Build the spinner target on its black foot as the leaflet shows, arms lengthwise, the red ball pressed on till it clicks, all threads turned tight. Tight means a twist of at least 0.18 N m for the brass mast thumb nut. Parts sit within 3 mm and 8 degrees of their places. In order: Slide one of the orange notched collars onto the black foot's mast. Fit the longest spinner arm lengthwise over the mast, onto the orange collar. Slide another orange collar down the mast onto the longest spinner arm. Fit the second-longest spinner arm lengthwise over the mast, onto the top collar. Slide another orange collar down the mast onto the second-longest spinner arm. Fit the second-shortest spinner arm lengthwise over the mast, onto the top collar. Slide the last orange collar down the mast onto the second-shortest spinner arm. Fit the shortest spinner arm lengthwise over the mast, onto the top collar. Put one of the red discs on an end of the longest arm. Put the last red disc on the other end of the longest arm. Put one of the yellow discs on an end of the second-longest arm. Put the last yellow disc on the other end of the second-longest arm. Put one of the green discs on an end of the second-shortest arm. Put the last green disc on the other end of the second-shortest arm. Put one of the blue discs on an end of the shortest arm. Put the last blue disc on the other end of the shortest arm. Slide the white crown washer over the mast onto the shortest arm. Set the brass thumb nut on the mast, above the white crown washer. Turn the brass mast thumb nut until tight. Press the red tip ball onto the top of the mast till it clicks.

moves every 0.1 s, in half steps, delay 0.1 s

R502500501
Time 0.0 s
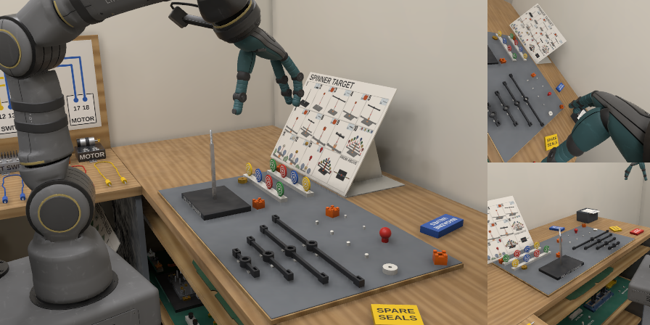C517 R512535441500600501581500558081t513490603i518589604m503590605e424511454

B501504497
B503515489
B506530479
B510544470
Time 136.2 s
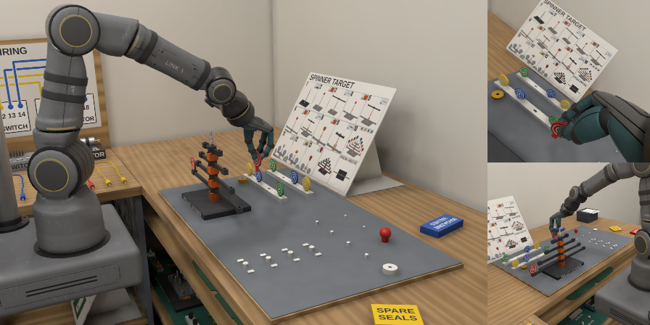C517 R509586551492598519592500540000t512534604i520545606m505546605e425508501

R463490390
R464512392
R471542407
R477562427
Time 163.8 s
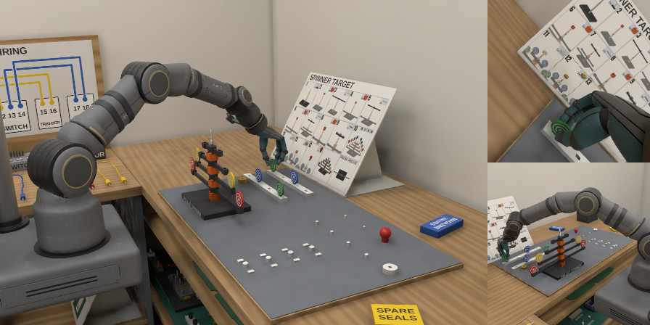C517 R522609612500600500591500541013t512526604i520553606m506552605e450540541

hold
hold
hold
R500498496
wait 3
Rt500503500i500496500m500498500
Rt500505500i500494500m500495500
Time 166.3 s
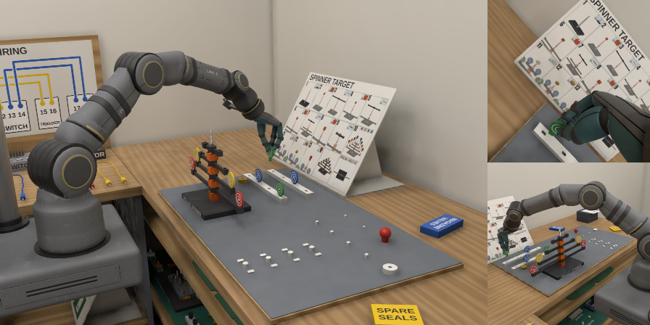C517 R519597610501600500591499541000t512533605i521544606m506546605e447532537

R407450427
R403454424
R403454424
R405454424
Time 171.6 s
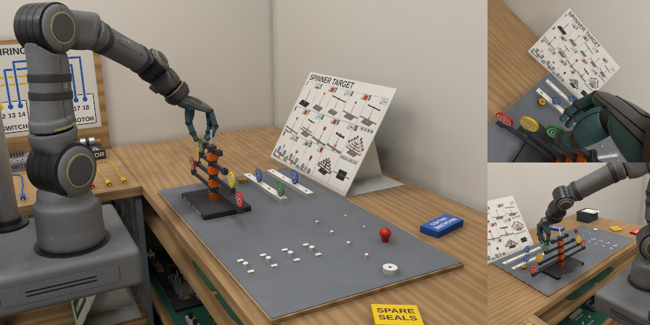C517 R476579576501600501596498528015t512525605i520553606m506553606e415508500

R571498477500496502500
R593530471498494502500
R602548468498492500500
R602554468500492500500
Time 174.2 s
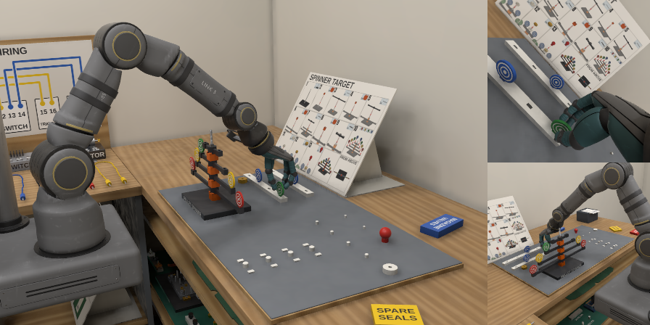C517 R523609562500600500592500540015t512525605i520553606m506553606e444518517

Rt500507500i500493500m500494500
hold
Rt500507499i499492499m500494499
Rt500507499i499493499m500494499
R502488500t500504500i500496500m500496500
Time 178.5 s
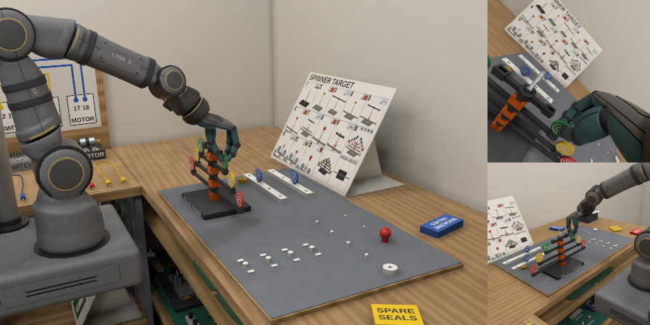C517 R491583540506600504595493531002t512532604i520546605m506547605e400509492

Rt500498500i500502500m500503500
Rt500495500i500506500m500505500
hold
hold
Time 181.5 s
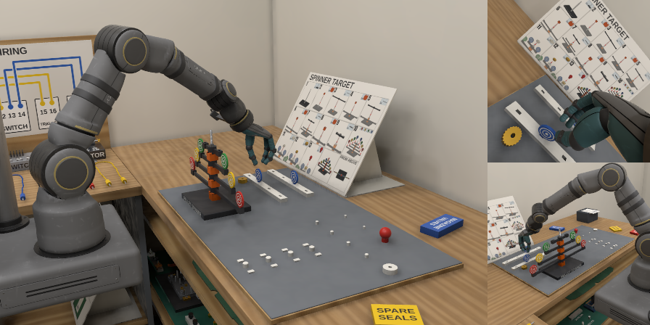C517 R512601589500600500592500540014t513526604i520552605m505553605e444520522

R492542503
R496538504
R500526502
hold
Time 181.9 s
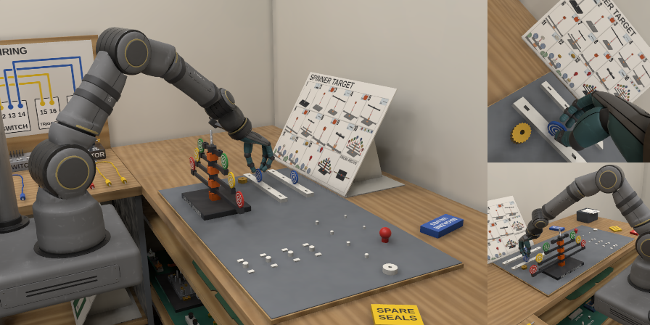C517 R511607590500600500592500540014t513526604i520552605m505553605e444521525

hold
hold
Rt500502500i500497500m500498500
Rt500505500i500495500m500496500
Ri500495500m500496500
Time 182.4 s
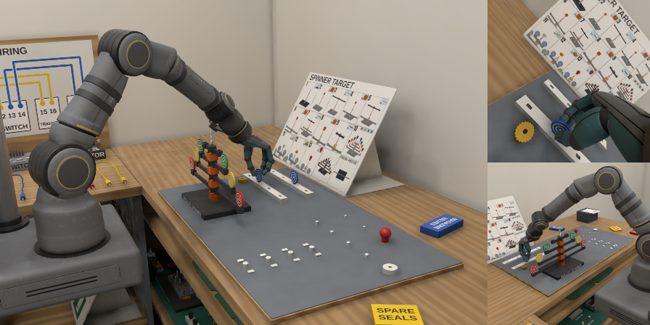C517 R511609590500600500592500540012t513527604i520551605m505552605e444522526

Rt500504500i500494500m500496500
Rt500504500i500494500m500496500
Rt500504500i500494500m500496500
Rt499500500i500498499m500495500
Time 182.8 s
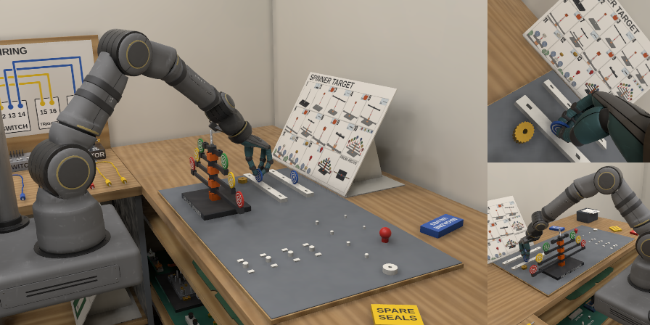C517 R511609590500600500592500540002t513531605i521545606m505547605e444522526

Rt500503499i499497499m500499500
Rt501509497i498495498m500498498
Rt502516494i498495498m500497497
R500496498t502516494
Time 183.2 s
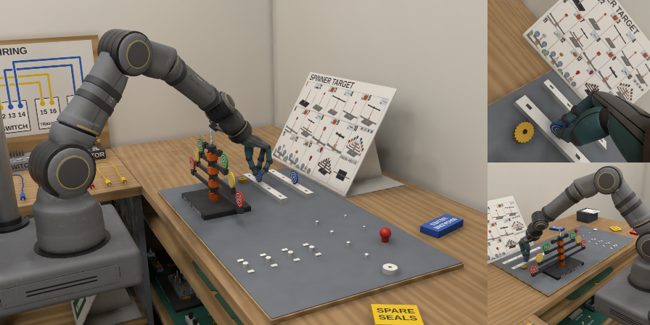C517 R511609590500600500592500540000t513531605i520542606m505545605e444522526

R500480498
R498458498i499494497
R496438496
R489426491t502514495i499495498m499496498
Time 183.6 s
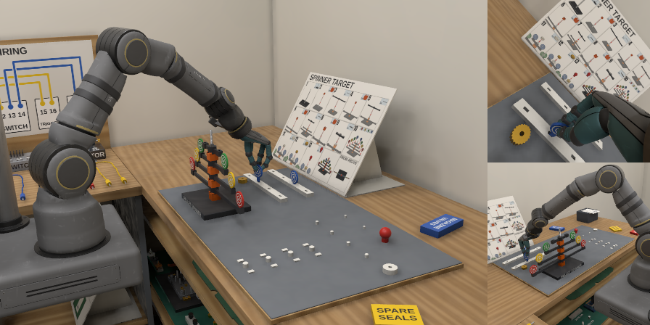C517 R511604590500600500592500540000t512532604i520542605m506546605e444521524

R472418477
R451412463500498502500
R434408451
R425408446498498502500
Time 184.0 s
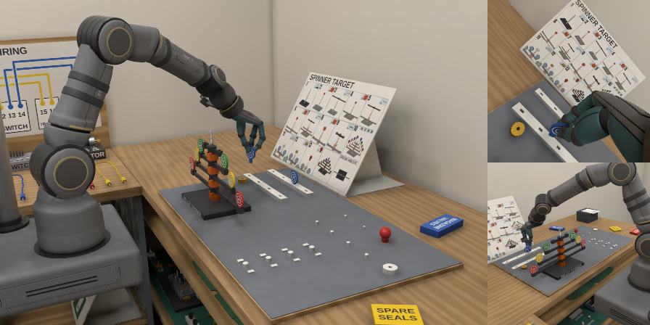C517 R505590586500600501591500540000t511532604i520541605m505546605e437515517

R421410442
R419414440t504514495i499496498m500494498
R418424440498500504500
R419440442
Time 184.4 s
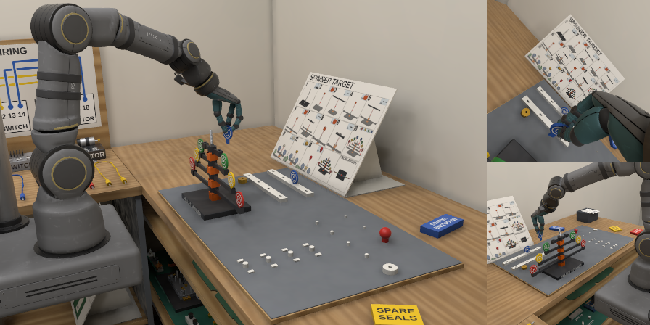C517 R490573575500600500591500541000t511532604i520541605m505546605e421508505

R436474454
R459504470
R481516486
hold
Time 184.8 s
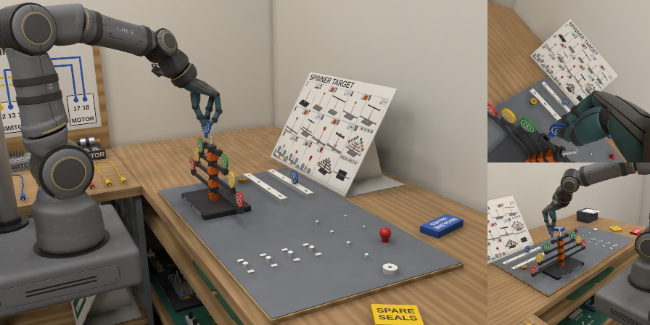C517 R479569568499600500591501541000t512532604i520541605m505546605e407508497

hold
R502500498
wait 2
R500500500500506498500
R500502500500516496500t505515495m500494497
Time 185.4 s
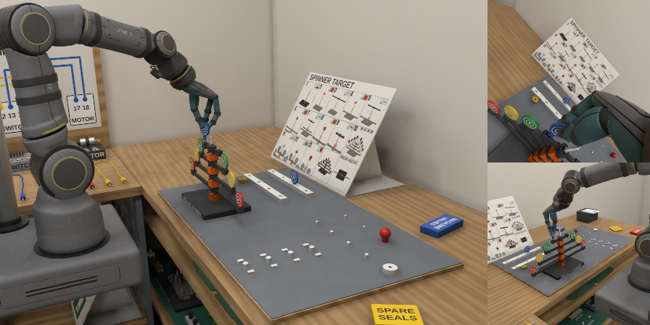C517 R479570567498600499591502541000t512532604i520541605m505546605e406508496

R500502500501522494500
R500502500501524492500
R500502500501522492500
R500502500501522494500
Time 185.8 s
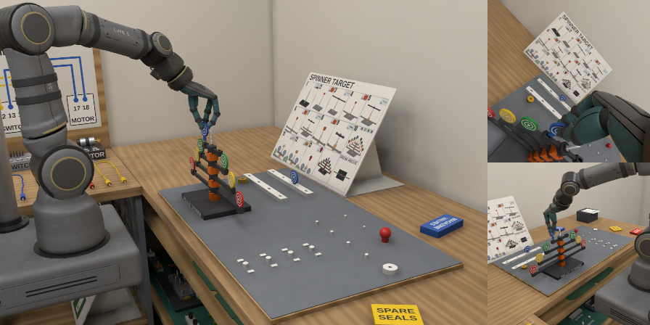C517 R479570568502600500595498530000t512532605i520541605m506546605e406508497

R500506500500514496500
R502508500
R500510500
R502512498
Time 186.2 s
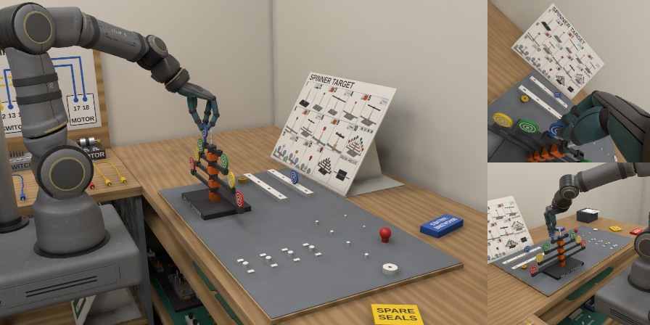C517 R479571568505600499598495521000t512532605i520542605m506546605e406508498

R502510498500504500500
R504508500500508500500
R506508503500510500500
R506508501500510500500
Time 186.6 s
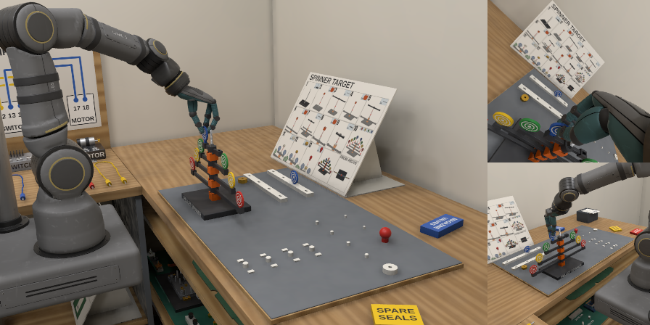C517 R479573568505600499598495519000t513532605i520542605m506546605e407508499

hold
hold
hold
R502500500t504511496i499498499m499495497
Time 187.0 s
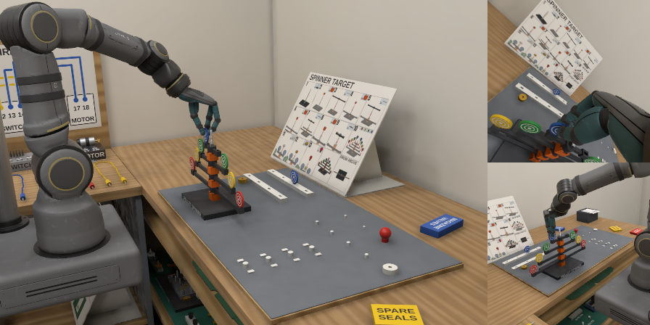C517 R479574568505600499599495514000t513532605i520542605m506546605e408508500

Rt501504499i500499500m500498499
Rt500499500i500501500m500501500
Rt500499500i500501500m500502500
Rt500498499i500502500m500502500
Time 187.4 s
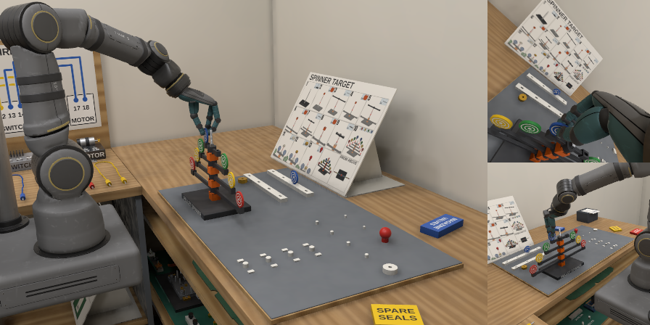C517 R479574568505600499599495514001t513531605i521543606m506546605e408508500

Rt500498500i500504501m500503500
Rt501495500i501509501m500506501
Rt501494499i500515500m500505500
Rt500497500i500510500
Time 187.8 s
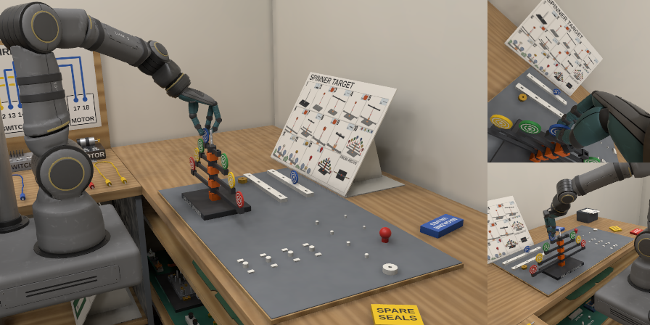C517 R479574568505600499599495514006t512527605i520543606m506550605e408508500

Rt500501500i500508499
R502496498t500502500i500501499
R502482498
R502464498
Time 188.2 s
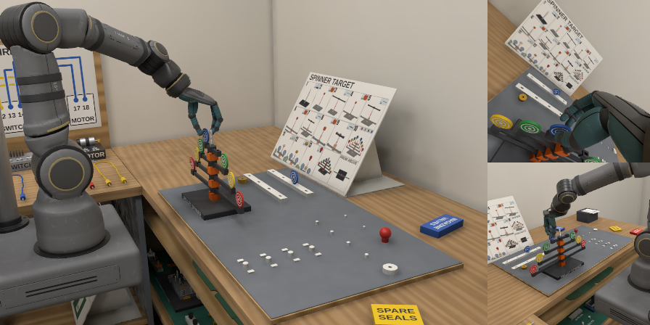C517 R479574568505600499599495514015t513525605i520554606m506553605e408508500

R512448503
R527444507500496502500
R559468514500486502500
R587498519500476502500
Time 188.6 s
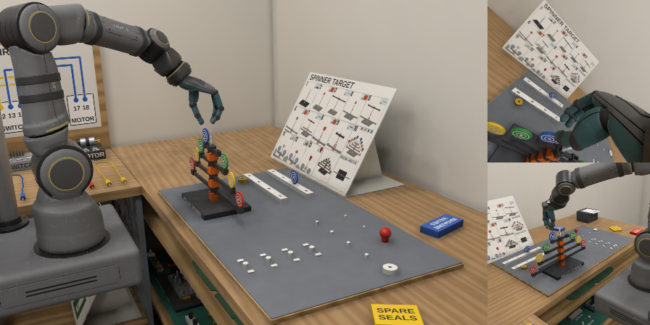C517 R481566568505600499599495515014t513526604i520553605m506553605e408508499

R602532522500466502500
R602550524500464502500
R600564524502468502500
R598568524502476502500
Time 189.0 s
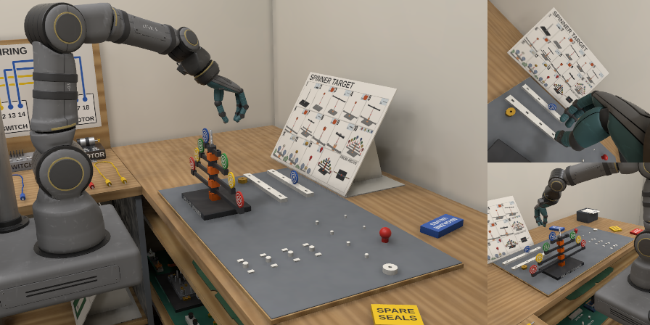C517 R497569572503600499594497533014t513526604i520553605m506553605e420508505

R598572524
R596574524502498502500
R596574524502508502500e595548537
R594574523502510502500
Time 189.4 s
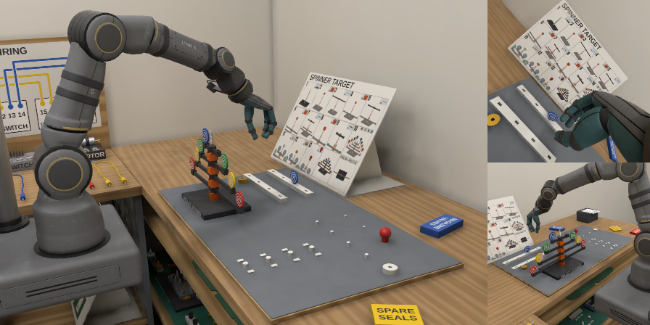C517 R515582577501600499591499542014t513526604i520553605m506553605e437513511

R590572523
R580568520502500500500
R559558514
R537546508502496498500
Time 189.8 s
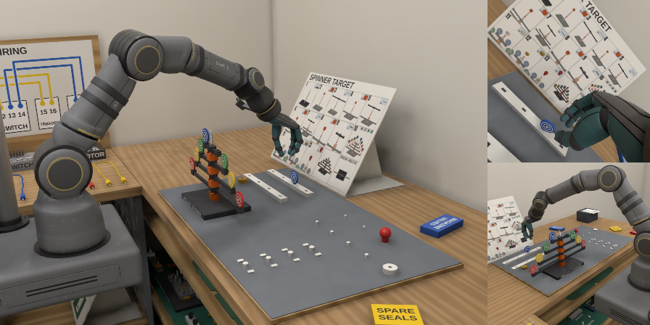C517 R531595581499600499592501538014t513526604i520553605m506553605e453524518

R516526504
R506510501
R502502500500500500500
R500500500
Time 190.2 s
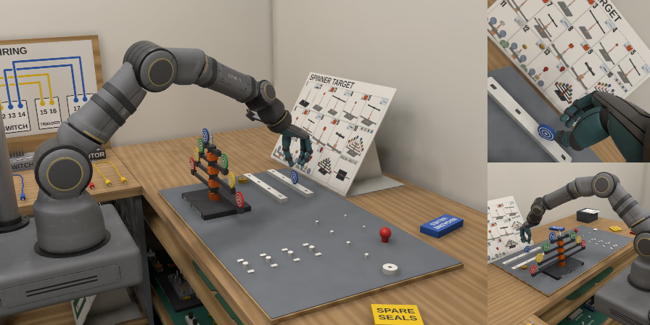C517 R536601582500600500592500540014t513526604i520553605m506553605e457529520

hold
R498502500
R496516500
R492530501
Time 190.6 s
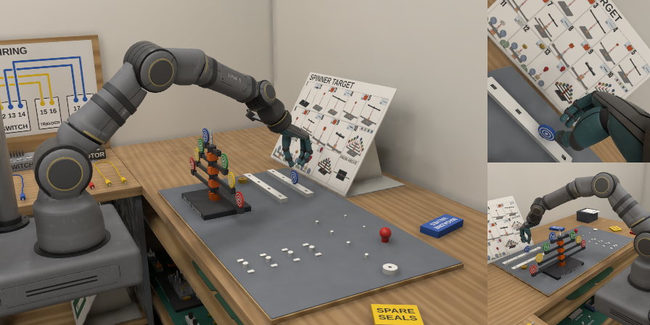C517 R536601582500600500592500540014t513526604i520553605m506553605e457529520

R491538505
R493538505
R498524504
hold
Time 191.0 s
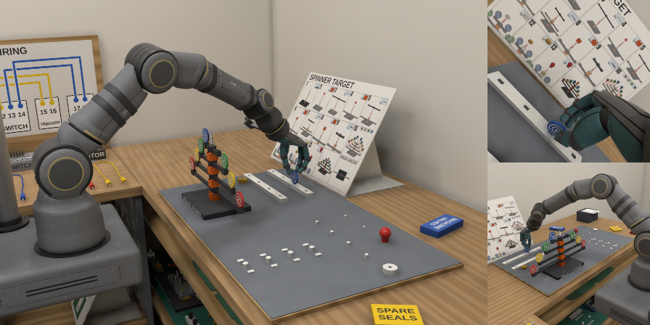C517 R534607583500600500592500540014t513526604i520553605m506553605e458530522

hold
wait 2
Rt500502500i500497500m499498500
Rt500504500i500495500m499495500
Rt500504500i500495500
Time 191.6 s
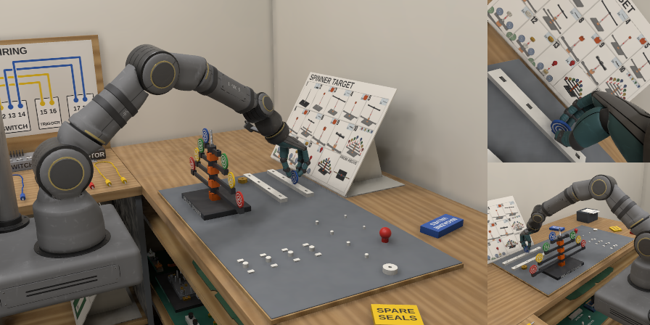C517 R534609583500600500592500540012t513527604i520551605m505552605e458531522

Rt500504500i500495500m500495500
Rt500504500i500495500m500495500
Rt500504500i500495500m500495500
Ri500495500m500495500
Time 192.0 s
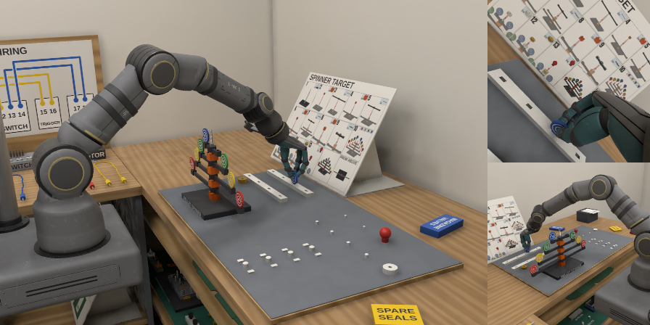C517 R534609583500600500592500540002t513531605i520546606m505546605e458530522

Rt500504499i499498499m500499499
Rt501510496i499496497m500498497
Rt501515494i498495497m500496497
R500498500m500495497
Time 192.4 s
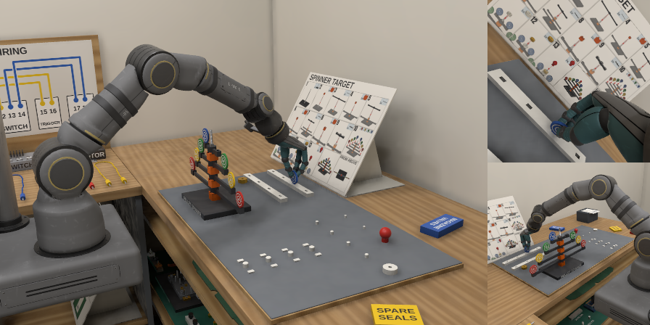C517 R534609583500600500592500540000t513532604i520545605m505545605e458530522

R500482500t501512495i498493497m499494497
R500464498m499493497
R498446496
R491438491
